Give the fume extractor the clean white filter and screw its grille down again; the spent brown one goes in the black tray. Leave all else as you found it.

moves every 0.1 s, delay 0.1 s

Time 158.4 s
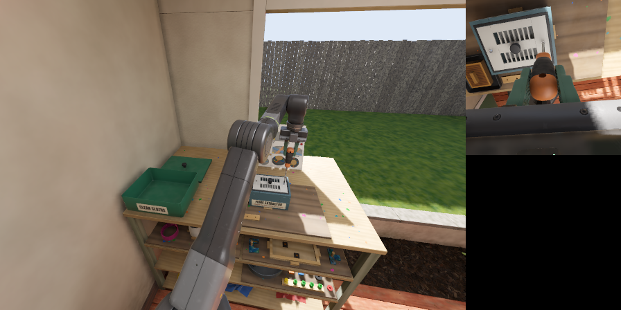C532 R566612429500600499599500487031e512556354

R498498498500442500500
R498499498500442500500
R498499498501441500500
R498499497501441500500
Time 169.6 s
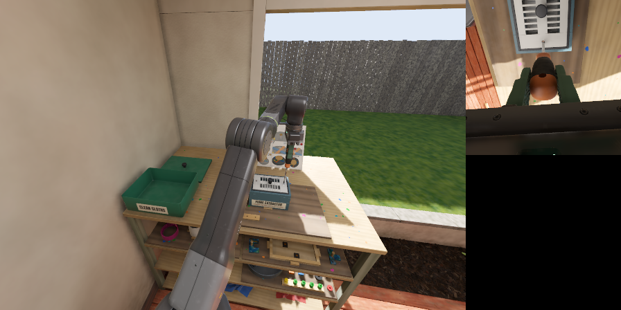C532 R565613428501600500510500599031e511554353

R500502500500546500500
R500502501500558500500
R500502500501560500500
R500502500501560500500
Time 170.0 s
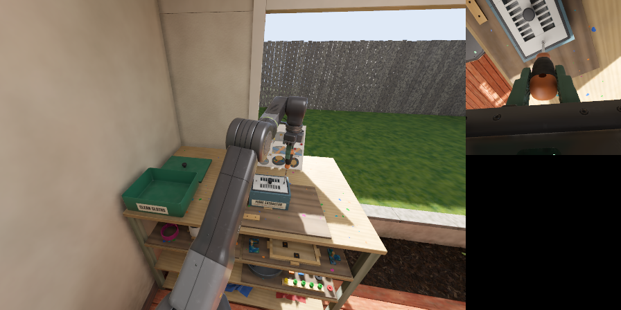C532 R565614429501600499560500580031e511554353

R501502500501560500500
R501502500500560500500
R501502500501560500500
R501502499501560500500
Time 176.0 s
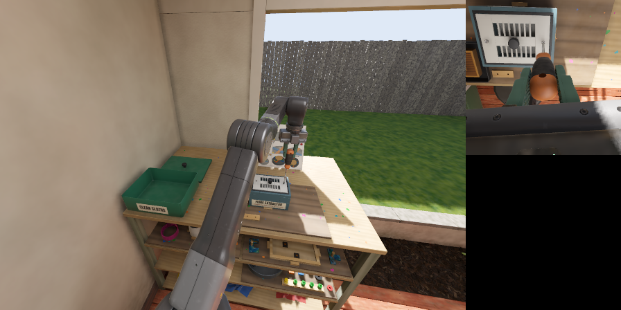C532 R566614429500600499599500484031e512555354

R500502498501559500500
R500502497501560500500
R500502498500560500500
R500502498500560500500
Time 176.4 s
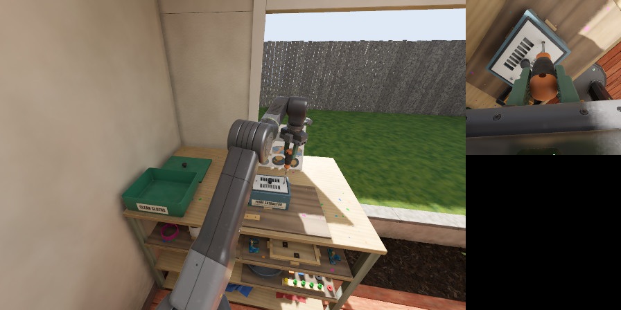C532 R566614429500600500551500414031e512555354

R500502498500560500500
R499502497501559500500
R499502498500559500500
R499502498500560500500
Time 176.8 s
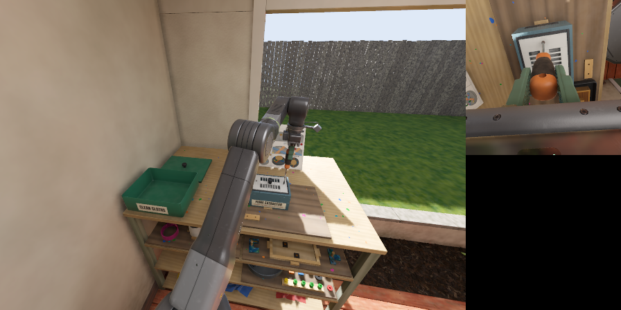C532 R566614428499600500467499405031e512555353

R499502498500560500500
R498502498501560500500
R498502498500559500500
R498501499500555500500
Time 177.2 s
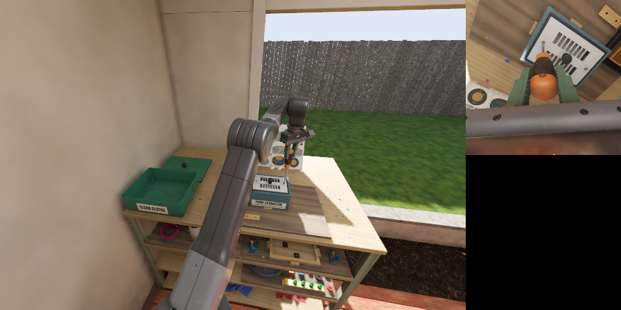C532 R566614428499600500411499454031e511554353

R499498499500536500500
R499495499500510500500
R500494499500478500500
R500496498501454500500
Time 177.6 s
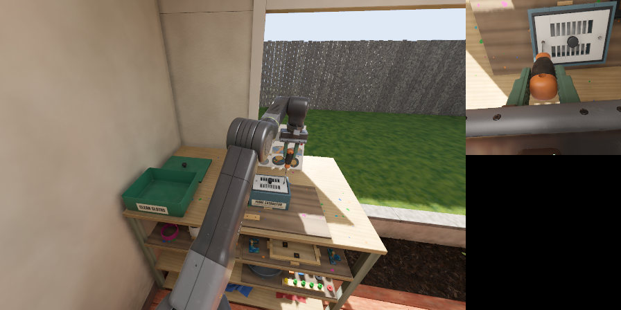C532 R566614428500600500401500516031e511554352

R501498498501444500500
R501498498500442500500
R501499499500441500500
R500500500500441500500
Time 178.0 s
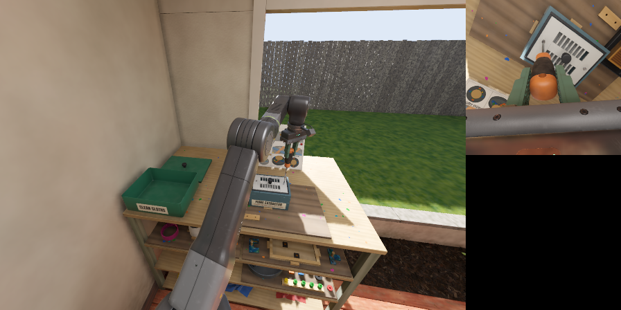C532 R566612428499600500418500443031e511554353

R500499500500441500500
R499498500500441500500
R499499499500441500500
R499499499500441500500
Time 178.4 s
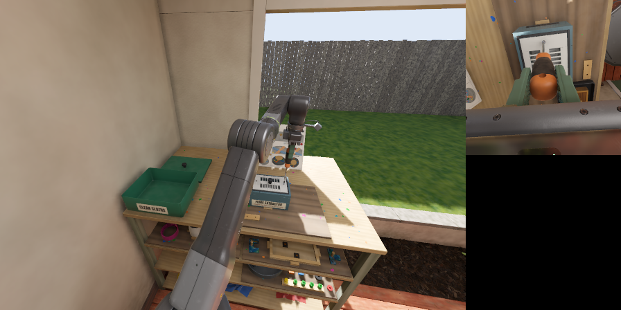C532 R566613428500600500491500400031e512555353

R499499500500441500500
R499499500500442500500
R498499499500442500500
R498498499500441500500
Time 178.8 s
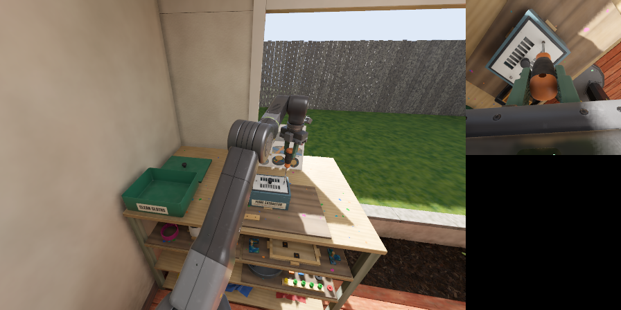C532 R566613429500600499570499429031e512556354

R498498499500441500500
R498499499500441500500
R498499498500441500500
R498499498500441500500
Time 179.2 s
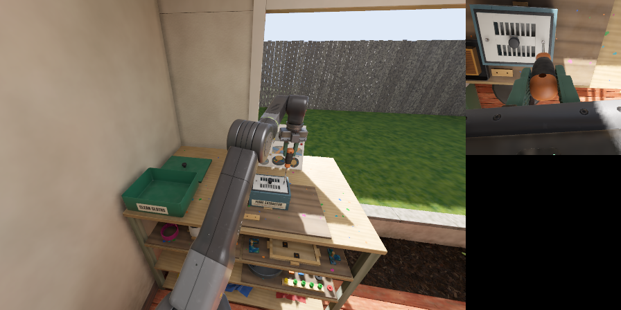C532 R566613429500600499600500508031e511555354

R498499497500441500500
R498499497500441500500
R498498497500441500500
R499499498500445500500
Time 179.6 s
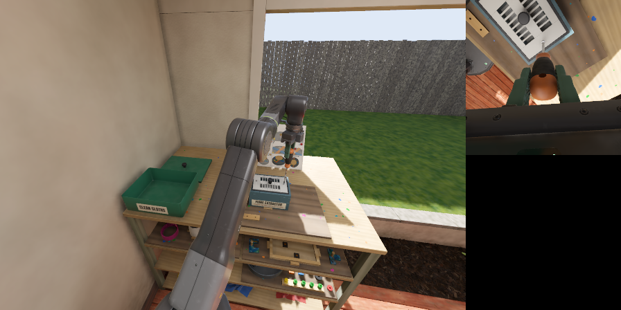C532 R565613429501600500558500582031e511554353

R499502498501465500500
R499505498501491500500
R500504499500522500500
R500502500500546500500
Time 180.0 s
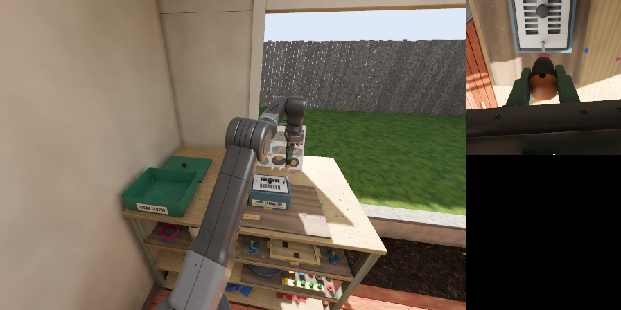C532 R565614428501600500509500600031e510553352

R500502500500557500500
R500502500501560500500
R501502500500560500500
R501502500500560500500
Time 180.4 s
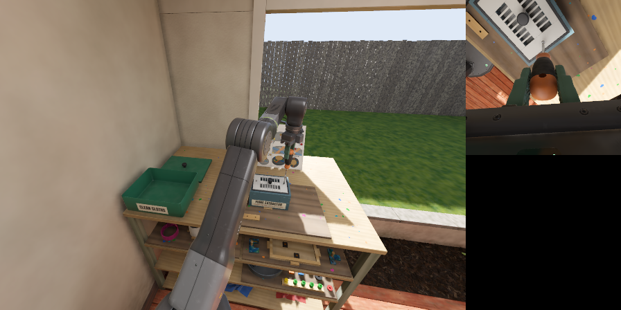C532 R565614429501600500576499566031e511554353

R501502499501560500500
R501502499501560500500
R501502499500560500500
R501502499500560500500
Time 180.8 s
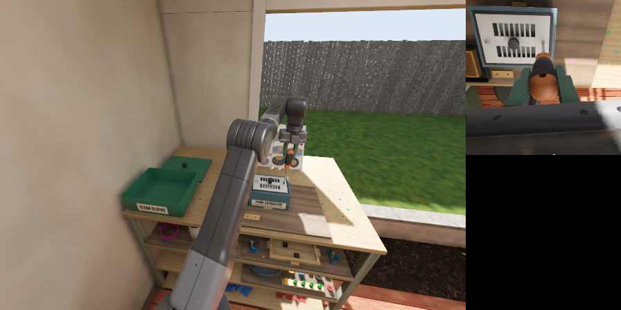C532 R566614429500600500599500484031e511555354

R501502498501560500500
R500502498501560500500
R500502498500560500500
R500502498500560500500
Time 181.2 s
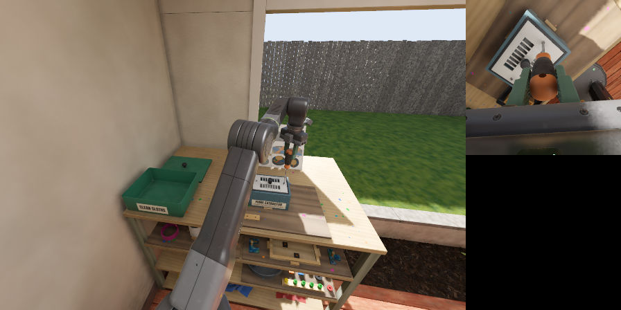C532 R566614429500600499560500420031e512556354

R500502497501560500500
R499502497501560500500
R499502498500560500500
R499502499500560500500
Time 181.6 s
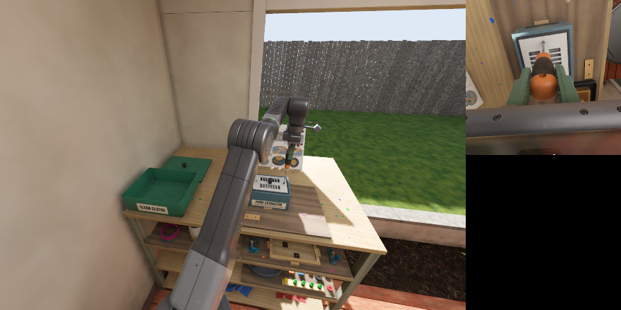C532 R566614428500600500467500406031e512555353

R499502498500560500500
R498502498501560500500
R498502498501560500500
R498502499500556500500
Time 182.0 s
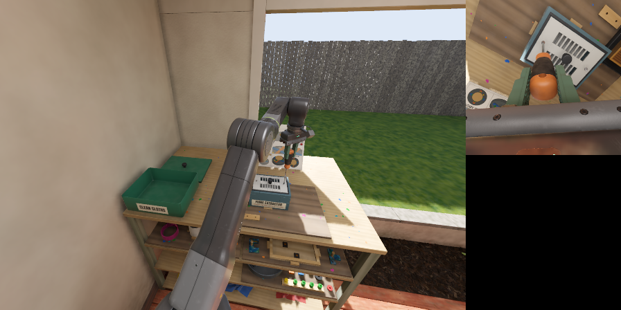C532 R566614428500600500407500464031e511554353

R499502500500536500500
hold
hold
hold
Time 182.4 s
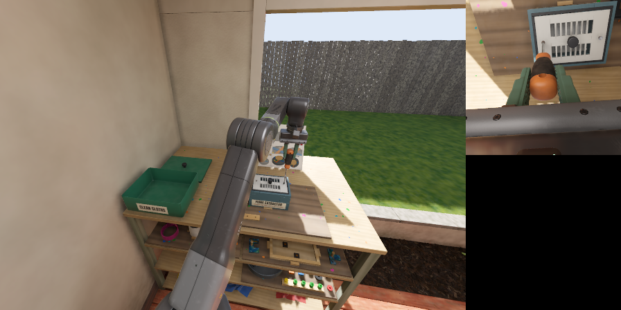C532 R566614428500600500401500516031e511554353

R499498499
R500495499500497500500
R500494499500477500500
R500496498500454500500
R500498498500443500500
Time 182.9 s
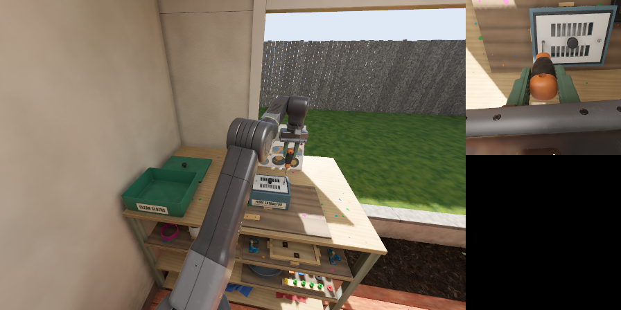C532 R566613428500600500400500503031e511554352

R501499499500441500500
R501499499500441500500
R501499499500442500500
R500499499500442500500
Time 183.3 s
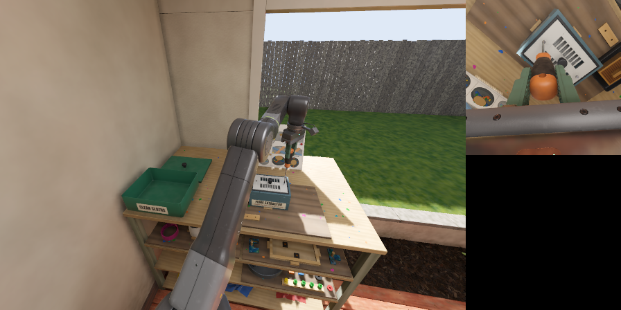C532 R566613428500600500425500434031e511554353

R500499500500441501500
R499499500500441501500
R499499500500441500500
R498498499500441500500
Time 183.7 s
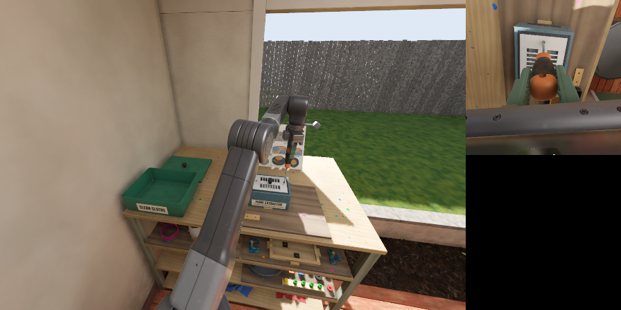C532 R566613428500600499513499401031e512555354

R498498499500441500500
R499499500501441500500
R498499500501441500500
R498499498500441500500
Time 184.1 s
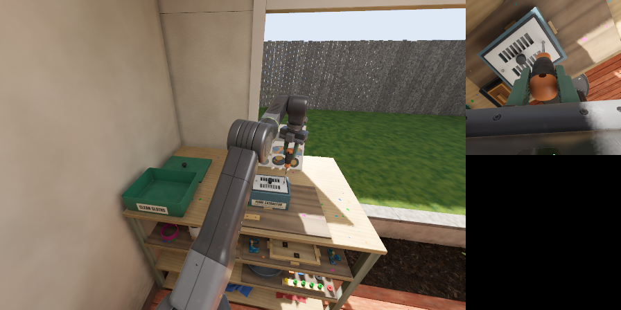C532 R566613429500600500584500446031e512555354

R498499498500441500500
R498498498500441500500
R498498498500441500500
R498499498500441500500
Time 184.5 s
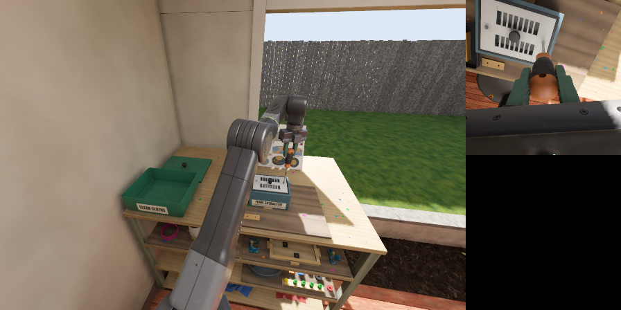C532 R565613429500600500595500530031e511555353

R498499498500441500500
R498499497501441500500
R498498497501445500500
R499498497500466500500
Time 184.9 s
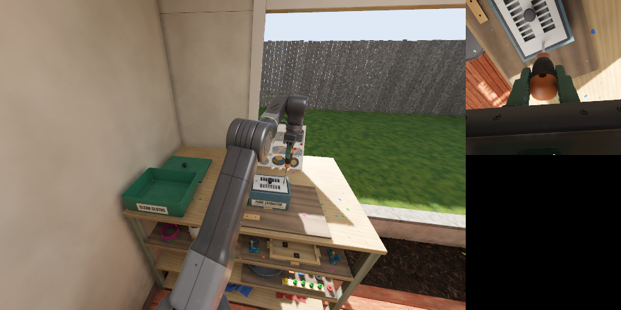C532 R565613429500600500538500592031e511554353

R500498498500487500500
R500499499
hold
R499500498
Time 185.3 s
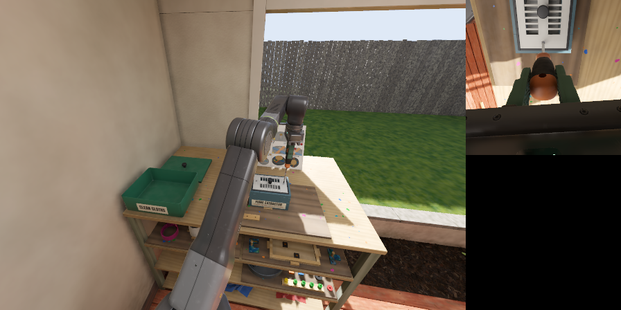C532 R565613428500600500508500600031e511554353

R499503498
R500505499500504500500
R500504500500524500500
R499502500501546500500
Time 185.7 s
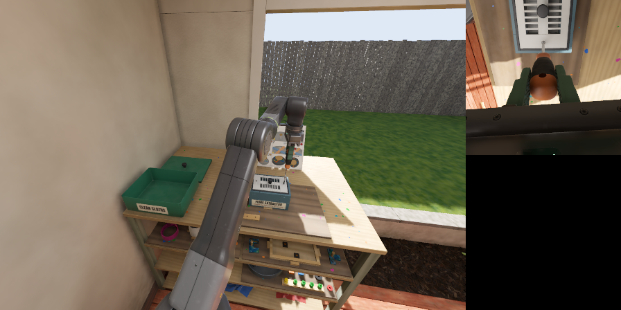C532 R565614428500600500510500599031e511554353

R500502500501557500500
R500502500501559500500
R501502501500560500500
R501502500500560500500
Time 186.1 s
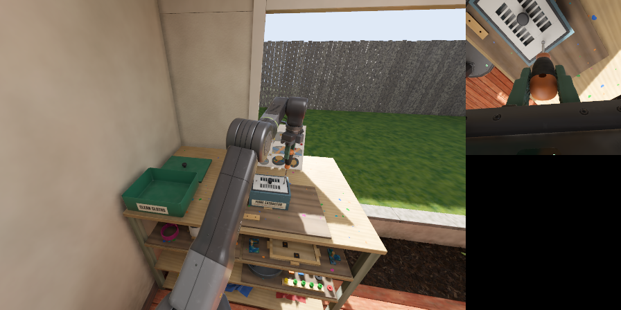C532 R565614429500600500575500566031e511554353

R501502500501559500500
R501502499501559500500
R501502499501560500500
R501502499501557500500
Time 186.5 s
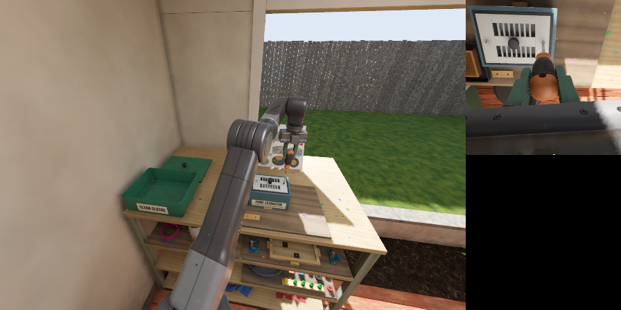C532 R566614429500600499599500485031e512555354

R500502499501544500500
R500502499500529500500
R500502499500522500500
R500502499501520500500
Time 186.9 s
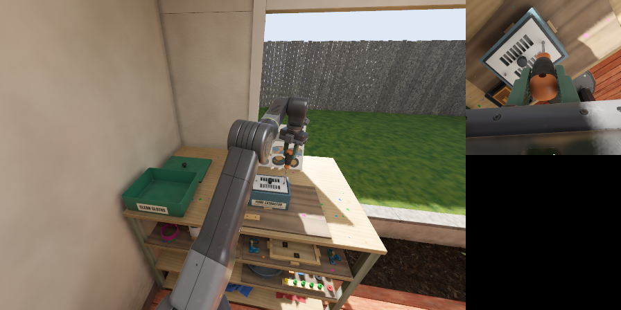C532 R566614429500600499569499428031e512556354

R500502498501520500500
R500502499501522500500
R500502499500536500500
R500502498500548499500
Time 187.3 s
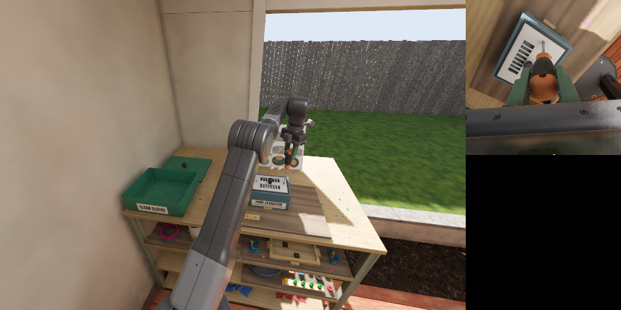C532 R566614429500600499545500411031e512556354

R500502498501542499500
R500502498501529500500
R500502499500522500500
R500502499500520500500
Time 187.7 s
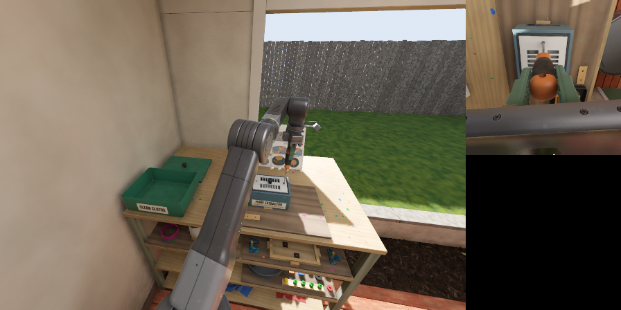C532 R566614428500600499494499400031e512555354

R499502498500520499500
R499502498501523499500
R499502498500536500500
R500502498500550500500
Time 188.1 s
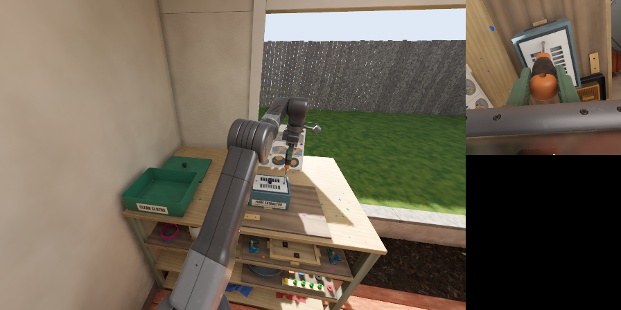C532 R566614428500600499464499407031e512555353

R499502498500558500500
R498502498500560500500
R498502498500560500500
R498502498500557500500
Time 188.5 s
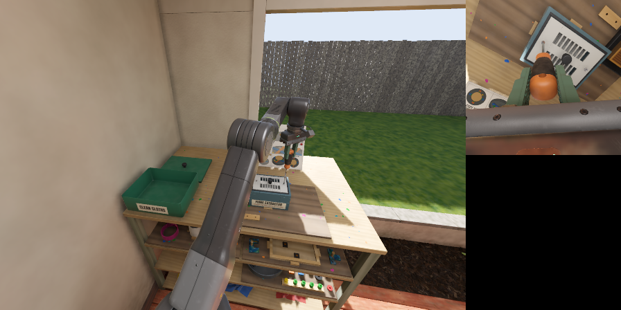C532 R566614428499600500411499454031e512554353

R499502499500537500500
R499502499500515500500
R499499499500497500500
hold
